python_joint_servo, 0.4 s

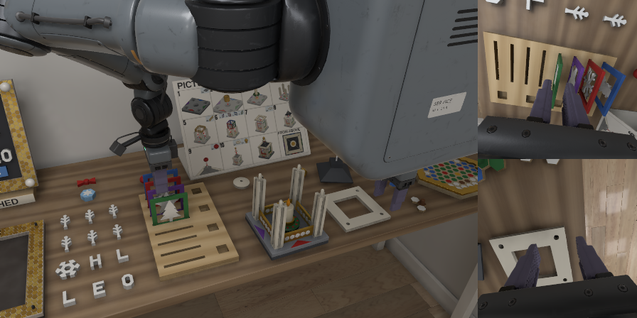R joints 66 61 -122 120 -45 -35 50, 241 -289 66, 0 0 -100, -100 1 0, 56. L joints 89 45 -124 104 -56 -9 53, 424 271 143, 0 0 -100, 100 -5 0, 20. Torso joints 670. Base. Camera -377 420 749, 76 -34 -55, -40 -92 2
right.servo_j([1.155, 1.056, -2.134, 2.101, -0.791, -0.605, 0.866])
right.gripper.move(0.056)
left.servo_j([1.550, 0.792, -2.164, 1.812, -0.976, -0.151, 0.922])
left.gripper.move(0.020)
torso.move(0.670)
base.move(0.000, 0.000, 0.000)

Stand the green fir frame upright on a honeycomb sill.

right.servo_j([1.155, 1.055, -2.134, 2.101, -0.791, -0.605, 0.866])
left.servo_j([1.536, 0.793, -2.168, 1.795, -0.963, -0.155, 0.907])
